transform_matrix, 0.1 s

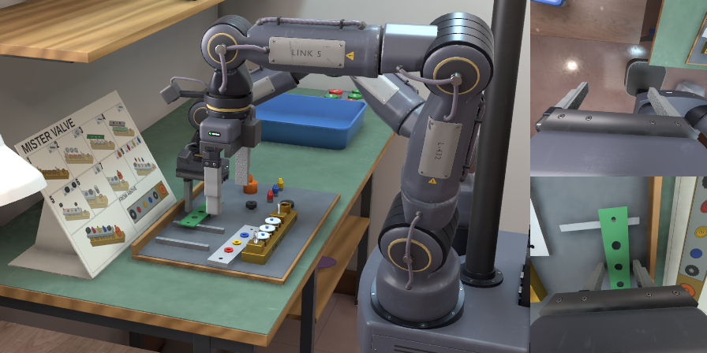R 605 -212 833, 1 7 -100, 100 0 1, 51. L 327 361 1135, 0 0 -100, 0 -100 0, 110. Base. Camera -96 1501 1630, 29 -89 -36, -95 -31 2
right matrix: -0.001 1.000 0.014 0.605 0.997 -0.001 0.075 -0.212 0.075 0.014 -0.997 0.833; gripper: 0.051
left matrix: 1.000 0.000 -0.002 0.327 0.000 -1.000 0.000 0.361 -0.002 0.000 -1.000 1.135; gripper: 0.110
base: 0.000 0.000 0.000

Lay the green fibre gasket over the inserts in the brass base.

right matrix: -0.001 1.000 0.015 0.605 0.997 0.000 0.074 -0.213 0.074 0.015 -0.997 0.831
left matrix: 1.000 0.000 -0.001 0.327 0.000 -1.000 0.000 0.361 -0.001 0.000 -1.000 1.135
